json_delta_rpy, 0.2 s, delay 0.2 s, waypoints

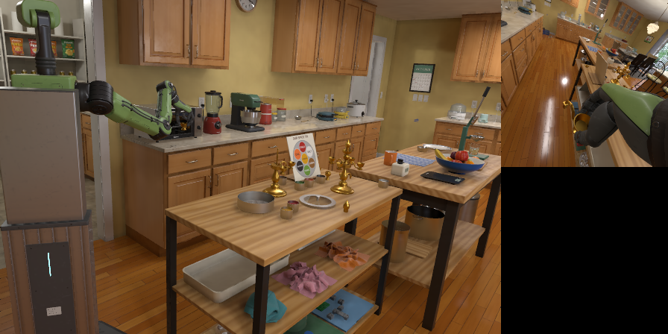R 557 -546 333, 22 0 -98, 0 -100 0, 30, tips 15 23 124, 23 68 125, 6 68 125, -10 43 56. Base. Camera -1439 -303 640, 92 -29 -26, -29 -96 5

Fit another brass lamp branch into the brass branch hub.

{"arm": {"position": {"x": 0.2, "y": 0.2, "z": -0.1}, "rotation": {"roll": 0.1, "pitch": -0.2, "yaw": 0.1}, "grip": 0.16, "thumb": {"thumb_x": 1.3, "thumb_y": 13.0, "thumb_z": -2.9}, "index": {"index_x": -0.6, "index_y": -6.1, "index_z": -1.8}, "middle": {"middle_x": 0.7, "middle_y": -7.1, "middle_z": -2.3}, "ring": {"ring_x": 0.0, "ring_y": 0.0, "ring_z": -0.1}}, "base": {"forward": 109.7, "left": -7.0, "turn_left": -7.8}}
